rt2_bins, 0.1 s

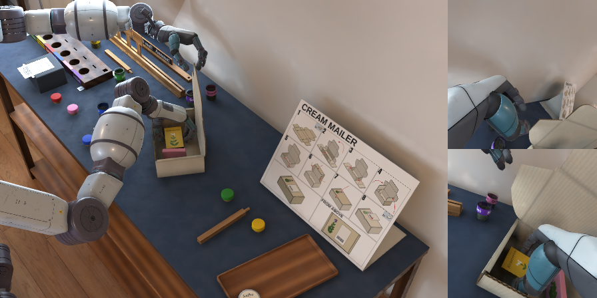R 752 147 23, 0 1 -100, 98 -21 -1, 60, tips 21 17 153, 30 96 154, 6 97 154. L 872 302 181, 0 -88 -47, -100 0 0, 24, tips 21 -36 153, 29 -80 154, 6 -80 154. Base. Camera 454 -1179 1324, 24 66 -71, 94 -34 0

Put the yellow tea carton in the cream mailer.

0 128 128 128 128 128 128 112 128 128 128 128 128 128 128 128 128 128 128 128 128 128 128 203 128 128 128 128 128 128 128 128 128 128 128 128
